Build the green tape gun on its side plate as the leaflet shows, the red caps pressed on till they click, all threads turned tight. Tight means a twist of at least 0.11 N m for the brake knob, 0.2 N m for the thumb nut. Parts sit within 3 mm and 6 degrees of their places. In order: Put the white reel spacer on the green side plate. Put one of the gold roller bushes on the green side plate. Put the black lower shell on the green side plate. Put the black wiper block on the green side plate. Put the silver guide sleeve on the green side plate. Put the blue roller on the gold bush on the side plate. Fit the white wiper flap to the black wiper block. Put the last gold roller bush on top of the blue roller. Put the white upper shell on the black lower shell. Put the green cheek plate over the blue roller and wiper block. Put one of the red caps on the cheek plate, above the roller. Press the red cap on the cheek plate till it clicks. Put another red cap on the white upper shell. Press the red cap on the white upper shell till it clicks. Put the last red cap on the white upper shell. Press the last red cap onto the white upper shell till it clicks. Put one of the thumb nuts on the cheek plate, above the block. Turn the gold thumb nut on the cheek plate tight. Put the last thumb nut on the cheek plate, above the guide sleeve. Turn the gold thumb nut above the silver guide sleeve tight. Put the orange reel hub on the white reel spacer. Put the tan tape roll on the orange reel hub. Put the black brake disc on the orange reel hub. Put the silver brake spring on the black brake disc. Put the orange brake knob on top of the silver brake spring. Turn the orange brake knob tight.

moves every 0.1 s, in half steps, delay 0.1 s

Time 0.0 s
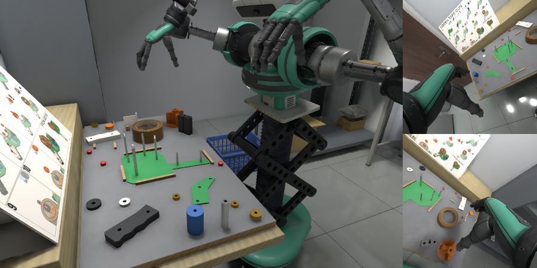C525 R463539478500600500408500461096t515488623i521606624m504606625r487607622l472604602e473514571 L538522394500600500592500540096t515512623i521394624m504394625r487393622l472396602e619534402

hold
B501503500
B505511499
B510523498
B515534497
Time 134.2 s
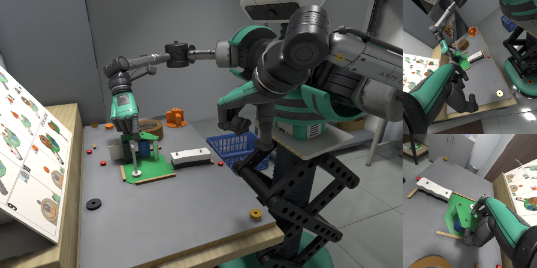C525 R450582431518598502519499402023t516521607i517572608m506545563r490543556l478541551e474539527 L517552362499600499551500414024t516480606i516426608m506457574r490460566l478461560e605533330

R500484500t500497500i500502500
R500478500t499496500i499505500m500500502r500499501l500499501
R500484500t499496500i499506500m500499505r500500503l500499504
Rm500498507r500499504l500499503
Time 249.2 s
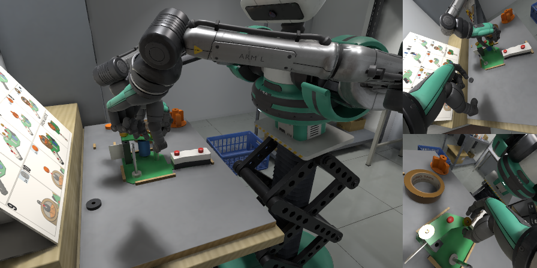C525 R463577426500600501578500563035t514522624i524572625m506572625r490540566l479539560e473524484 L470552363499600500566501425037t515489613i515417614m507456574r490460566l479461560e566515330

R500498502500500502500
R500498500
R500498500500502500500t501504500i500496500m500495500
R500500500500506500500t501510500i500491500m500490500
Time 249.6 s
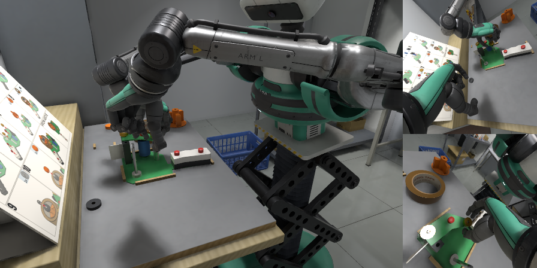C525 R462577426499600501577500563035t514522624i524572625m506572625r490540566l479539560e473523484 L470552363499600500566501425037t515489613i515417614m507456574r490460566l479461560e566515330

R498500502500510500500t500510500i500489500m500488500
R498500502500514502500t500500501i499500500m501500500
R498498500500518502500t500503499i499500499m500499498r500500499l500500499
R498500500500522500500t502510496i499497498m500495496r500500497l500500497
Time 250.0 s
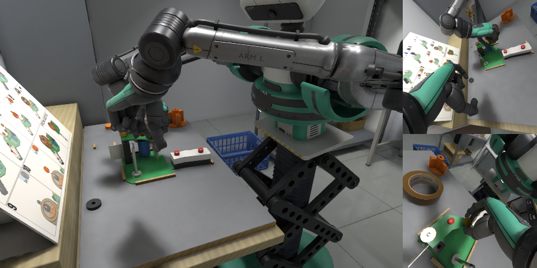C525 R462577427499600501583500556022t515529624i524566625m506566626r490540566l479539560e472524486 L470552363499600500566501425037t515489613i515417614m507456574r490460566l479461560e566515330

R500500500500542500500t502517494i499492498m499491496l501500497e496498526
R500500502500578500500t501511497i499494499m500493498r500500497
R500498504498604500500t501508498i499494499m500494499r500500497l501501497e489498583
R500498504498612500500t501510497i499493498
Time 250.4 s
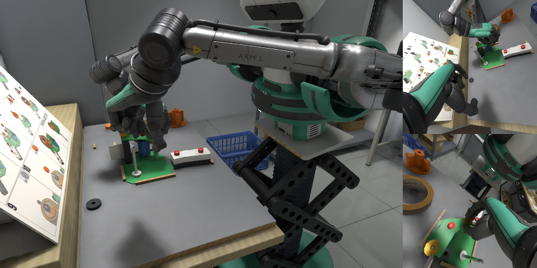C525 R462577427499600501599501517018t515532623i524566625m506565624r490540563l480539557e471524496 L470552363499600500566501425037t515489613i515417614m507456574r490460566l479461560e566515330

R500500504498614500500t501512496i499492498m500493498r500500497e501490606
R500500502498616500500t502515495i499491498m500492497r500500497l500500498
R502498502498616500500l500500498e519480606
R502500502498614500500r500501497l500500498
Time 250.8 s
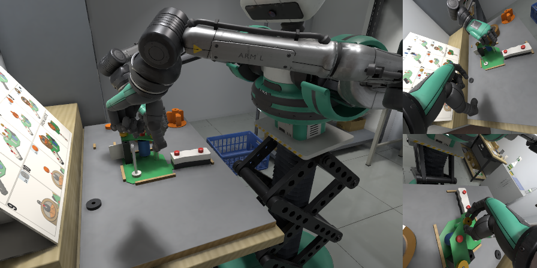C525 R462577427500600502584501446018t515532623i524565625m506565625r491540560l479540554e471522513 L470552363499600500566501425037t515489613i515417614m507456574r490460566l479461560e566515330

R502500502498610500500l500501498e533460581 Le502500500
R502498500498600500500
R504498500498590502500e533438533
R504498500498580502500r499501499l500501499
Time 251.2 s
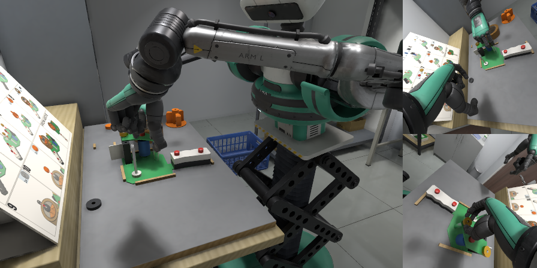C525 R463577427501600501520501402017t515532623i524564625m506564624r491541557l479541552e477514529 L470552363499600500566501425037t515489613i515417614m507456574r490460566l479461560e566515330

R504498498498570500500e531422491
R504498498500566500500e528426476
R504498498502568500500t503515495r500502499e514456477
R504500498502572500500e493500485
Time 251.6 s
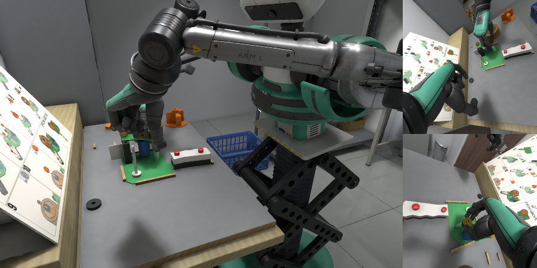C525 R463577427501600499466500406017t514532623i524564625m506564625r490542556l478541551e484499529 L470552363499600500566501425037t515489613i515417614m507456574r490460566l479461560e566515331

R502500498500574502500e479524484
R500498498500582502500
R500498498502598500500
R500500496502610500500
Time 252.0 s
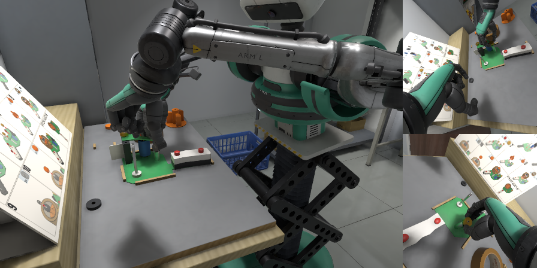C525 R463577427501600499421500438017t515532623i524564625m506564625r490543555l478542551e481500524 L470552363499600500566500425037t515489613i515417614m507456574r490460566l479461560e566515331

R500498496502616500500e494480385
R500498496502616500500
R500498498502616500500e504498388
R498498498502616500500
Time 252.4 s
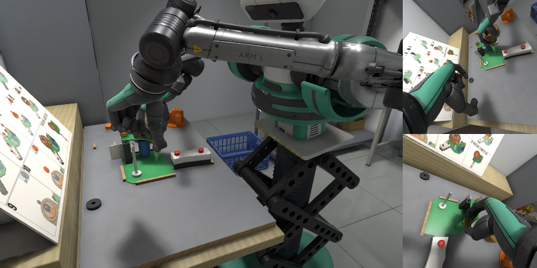C525 R463577427500600498401500516017t515532623i524564625m506564625r490543555l478542551e480497503 L470552363499600500566501425037t515489613i515417614m507456574r490460566l479461560e566515331

R498498498502616500500
R500498498502598498500e508516428
R500498498502554498500
hold
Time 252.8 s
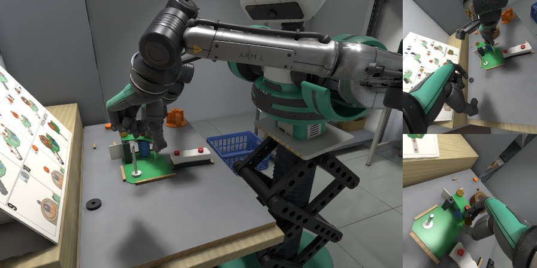C525 R463577427498600499443500582017t514532623i524564625m506564625r490543555l478542551e481500485 L470552363499600500566501425037t515489613i515417614m507456574r490460566l479461560e566515331

R502498500t504515495i498492497
hold
R502498500502498500500t502509497i499495498m500495498
R502498498502492500500t500502500i500499500m500499500
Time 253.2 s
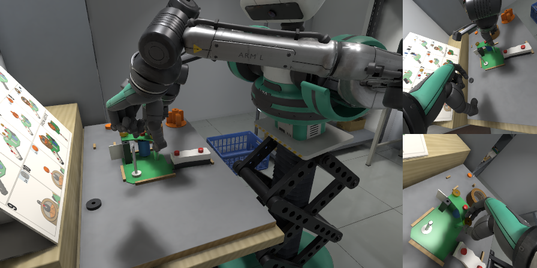C525 R463577427498600499449500586017t515532623i524564625m506564625r490543555l478542551e481500483 L470552363499600500566501425037t515489613i515417614m507456574r490460566l479461560e566515331

R502498500500486500500t499499500i500501500m500501500
R502498500500480500500t499498500i500501500m500502500
R500500500500464500500t499498500i500501500m500502500
R500500500500432500500t499497500i500502500m500503500e501482540
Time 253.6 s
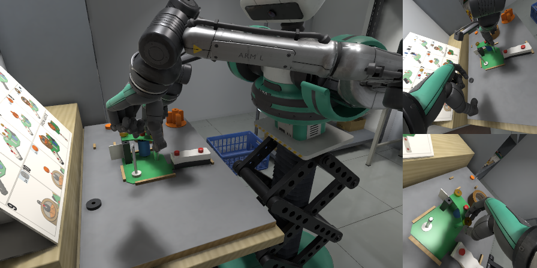C525 R463577427498600500439499579021t515530623i524567625m506566625r490543555l478542551e481498486 L470552363499600500566501425037t515489613i515417614m507456574r490460566l479461560e566515331

R502498502500404498500t500494500i500505500m500506500r500498502l500499502
R504498504500394500500t500494500r500499504l500499503e499482584
R502500504498394500500t501495500m500503500r500498507l501498506
R502500504498394500500t501497501l500500504e499504602
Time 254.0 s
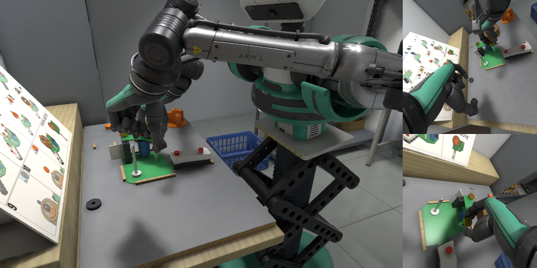C525 R463577427499600500405499531031t514525624i524570625m506571625r490542557l478541552e481495497 L470552363499600500566501425037t515489613i515417614m507456574r490460566l479461560e566515330

R502500502500394500500r500499503l500499502
R502498502500394500500r500500502l500500502
R500500504498398500500r500500502e506536595
R498500504498406500500
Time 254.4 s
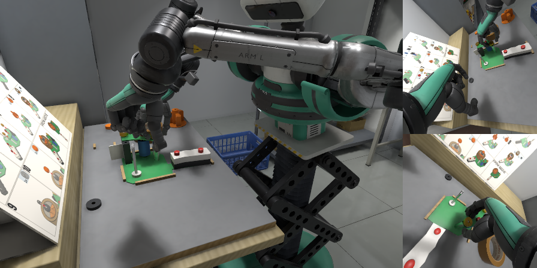C525 R464577427500600500411500455035t515522624i524571625m506572625r490541563l478540556e481499519 L470552363499600500566501425037t515489613i515417614m507456574r490460566l479461560e566515330

R498500504498414500500r500500502l500500502
R496500502498420498500
R496500502498424498500e490554527
R496500502500424498500r500499501e478584520
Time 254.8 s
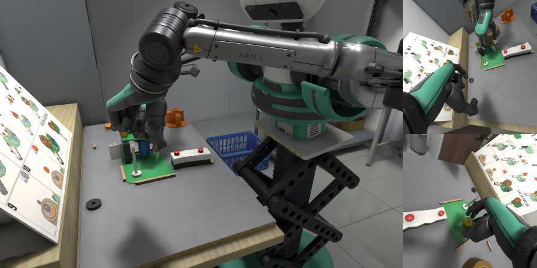C525 R463577427500600500464500407035t515522625i524571625m506572625r490541565l478539559e481509532 L470552363499600500566501425037t515489613i515417614m507456574r490460566l479461560e566515330

R496502502500420498500e473604508
R494502501500412498500e471590482
R496500502500404498500
R500500500500398498500
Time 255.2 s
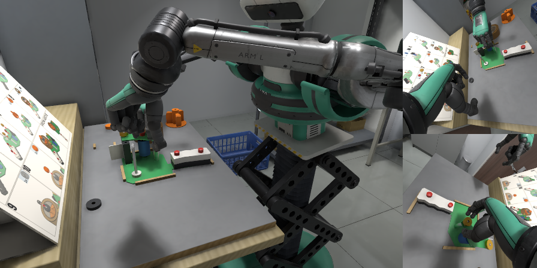C525 R463577428501600501525501403035t515522625i524571625m506572625r490540566l478540559e475526529 L470552363499600500566501425037t515489613i515417614m507456574r490460566l479461560e566515330

R498500498498394498500
R498502496500394498500e476518404
R500500496500394500500
R500498496500392500500e491494393
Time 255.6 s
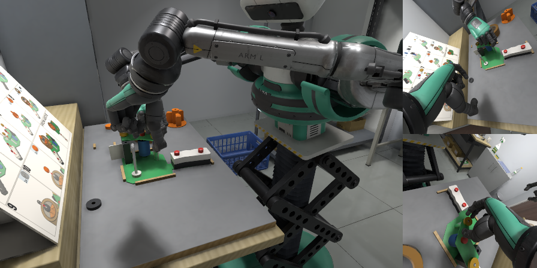C525 R462577427501600501580500440035t515522625i524571625m506572625r490540566l478540559e471531516 L470552363499600500566501425037t515489613i515417614m507456574r490460566l479461560e566515330

R500500498502392500500
R500498498502394502500e505484400
R502500496502394502500e512470411
R502498498502394502500e517452419
